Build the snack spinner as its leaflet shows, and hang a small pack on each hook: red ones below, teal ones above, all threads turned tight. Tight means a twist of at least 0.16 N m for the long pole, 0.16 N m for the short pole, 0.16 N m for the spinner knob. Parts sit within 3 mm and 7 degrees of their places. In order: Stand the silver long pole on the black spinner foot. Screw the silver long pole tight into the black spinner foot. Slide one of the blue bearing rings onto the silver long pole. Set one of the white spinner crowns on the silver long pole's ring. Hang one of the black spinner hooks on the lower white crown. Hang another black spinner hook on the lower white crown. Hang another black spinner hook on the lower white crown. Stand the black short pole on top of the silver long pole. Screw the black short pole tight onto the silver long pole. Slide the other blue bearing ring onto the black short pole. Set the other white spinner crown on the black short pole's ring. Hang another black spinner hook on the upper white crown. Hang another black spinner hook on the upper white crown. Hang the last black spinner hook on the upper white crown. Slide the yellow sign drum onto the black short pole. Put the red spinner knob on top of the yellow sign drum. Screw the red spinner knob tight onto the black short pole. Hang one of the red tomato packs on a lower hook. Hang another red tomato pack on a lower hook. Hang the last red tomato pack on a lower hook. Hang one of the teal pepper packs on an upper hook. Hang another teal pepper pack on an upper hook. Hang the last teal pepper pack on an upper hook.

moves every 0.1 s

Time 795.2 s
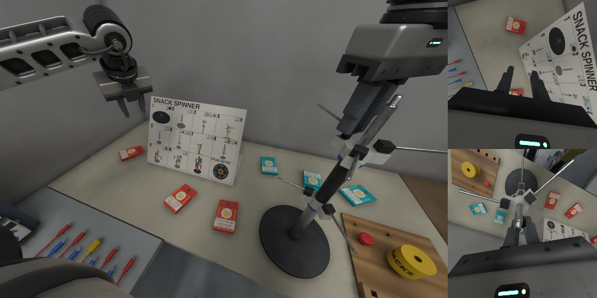C540 R547534300500600500404500473015e599498254 L428553356473591532577500564036e387518295 E520540

R500507500
R500505500
R500502500e500497498
hold
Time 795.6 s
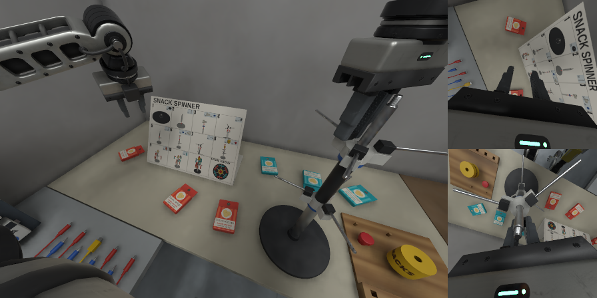C540 R547536300500600500404500473015e600498254 L428553356473591532577500564036e387518295 E520540

hold
hold
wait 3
R499500499
hold
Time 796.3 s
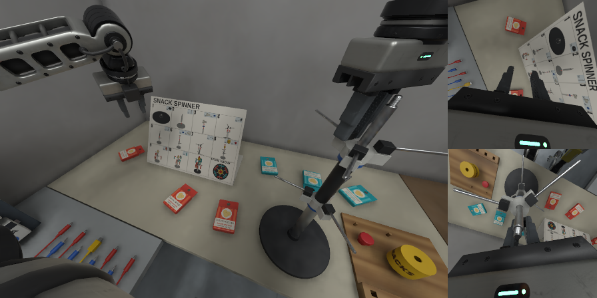C540 R547536300500600500404500473015e600498254 L428553356473591532577500564036e387518295 E520540

hold
hold
R500500500500500500514
hold
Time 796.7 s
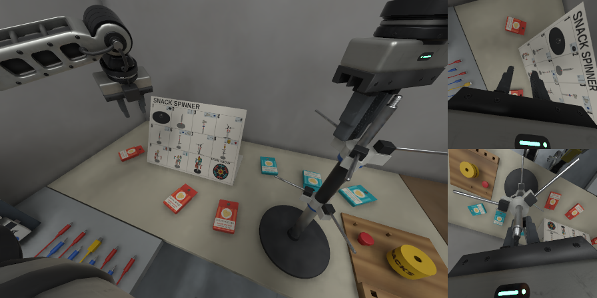C540 R547536300500600500404500473017e600498254 L428553356473591532577500564036e387518295 E520540

hold
hold
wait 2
R500494500
R501486500
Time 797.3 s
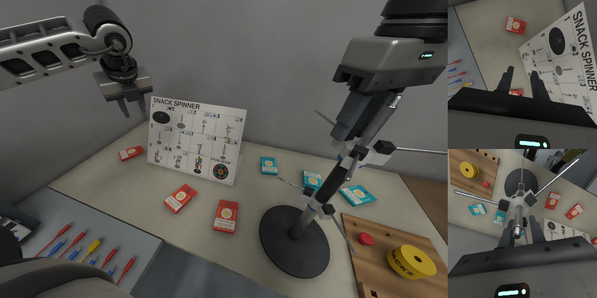C540 R547535300500600500404500473029e600498254 L428553356473591532577500564036e387518295 E520540

R501474500
R503465502500501500500
R510464509499504499500e487481497
R519467518498506499500e485480497
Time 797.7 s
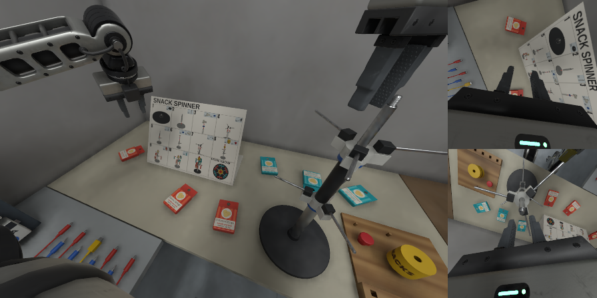C540 R550521302500600499403500476029e596492253 L428553356473591532577500564036e387518295 E520540

R529474525497509500500e484484501
R536482528497512499540e484489505
R537492523497513499540e489496507
R535502515496513499540e495500504
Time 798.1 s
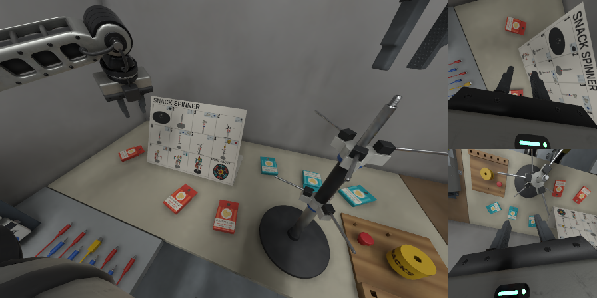C540 R564513312500600494400500492065e589487255 L428553356473591532577500564036e387518295 E520540

R533514505496513499515e506504499
R529524497496512500500e517510493
R527536488496512500500e527515486
R524545481496513500500e532518480
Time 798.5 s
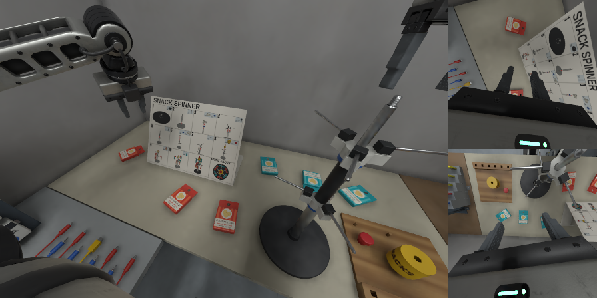C540 R577523312498599487401500512080e596491252 L428553356473591532577500564036e387518294 E520540

R523549476496513500500e533520477
R522550475496513501500e531522476
R522550475496513502500e527523476
R522551476496513502500e524524476
